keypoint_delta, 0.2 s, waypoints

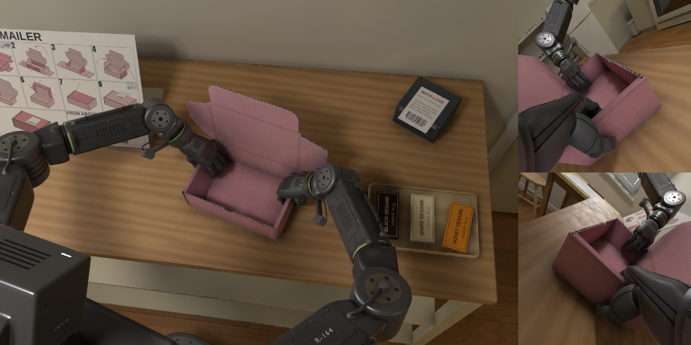R 6 1126 489, 0 100 0, -91 0 41, 4, tips 11 32 103, 17 49 104, 3 49 104, -10 49 101, -23 49 92. L -201 1109 575, 2 100 -2, -91 3 42, 20, tips 13 -24 104, 18 -57 105, 3 -57 105, -11 -57 102, -23 -55 92. Base. Camera 1140, -6 89 45, 100 6 0

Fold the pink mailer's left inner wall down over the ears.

R500506500497500502505500498t500520491i500490496m501496499r500497499l501499499 L480502510552498476521491490t502478493i499514496m501507498r500503499l500500500 B500500500
